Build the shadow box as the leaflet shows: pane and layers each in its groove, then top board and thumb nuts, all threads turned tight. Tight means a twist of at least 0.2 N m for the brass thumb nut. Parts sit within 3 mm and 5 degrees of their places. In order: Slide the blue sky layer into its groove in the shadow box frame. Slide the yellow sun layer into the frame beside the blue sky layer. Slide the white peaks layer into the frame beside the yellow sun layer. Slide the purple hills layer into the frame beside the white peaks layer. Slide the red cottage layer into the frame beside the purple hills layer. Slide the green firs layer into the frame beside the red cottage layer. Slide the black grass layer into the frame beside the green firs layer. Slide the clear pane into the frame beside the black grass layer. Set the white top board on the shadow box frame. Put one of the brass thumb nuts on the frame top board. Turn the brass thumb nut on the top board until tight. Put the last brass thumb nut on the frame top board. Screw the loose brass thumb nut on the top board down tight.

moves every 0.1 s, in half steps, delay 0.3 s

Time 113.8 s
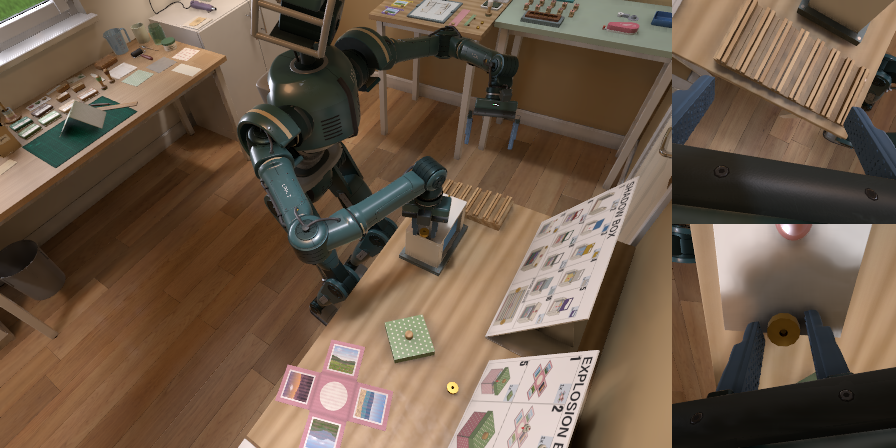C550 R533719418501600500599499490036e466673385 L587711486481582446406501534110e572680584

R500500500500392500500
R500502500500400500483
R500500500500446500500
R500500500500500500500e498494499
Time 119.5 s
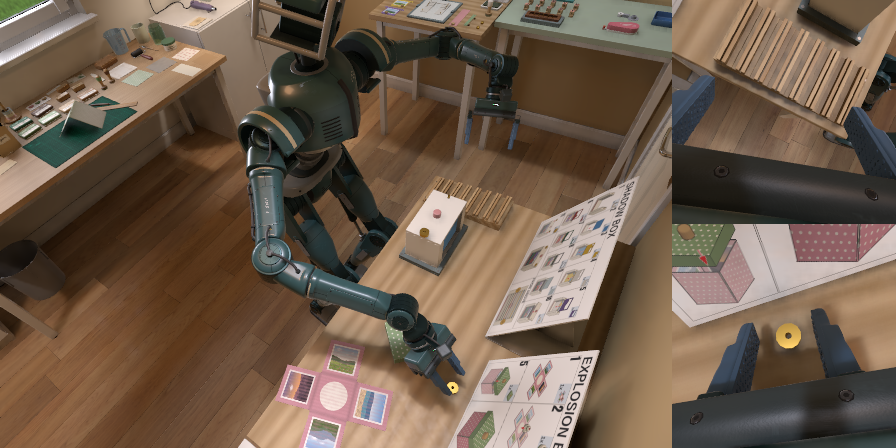C550 R538741328549575455433499426046e443686381 L587711486481582446406501534110e572681584

hold
R503514499500500500495
R505528498
R505532498
R503526499
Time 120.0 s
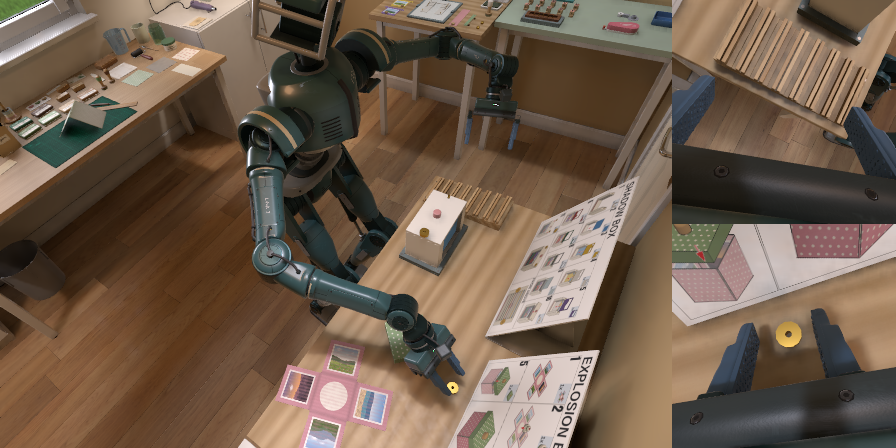C550 R538741328549575455433499426045e444687382 L587711486481582446406501534110e572681584

R500524500
R502522501
R500514500
hold
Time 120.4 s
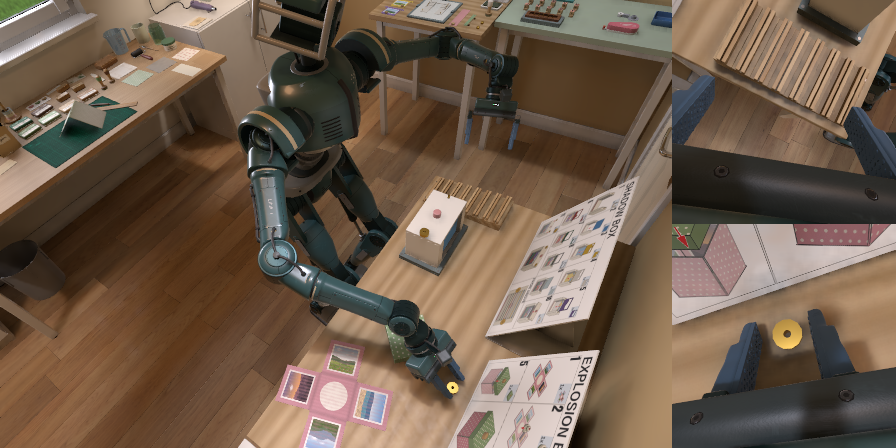C550 R539748328549575455433499426041e446689383 L587711486481582446406501534110e572681584

hold
R500498500500500500460
hold
hold
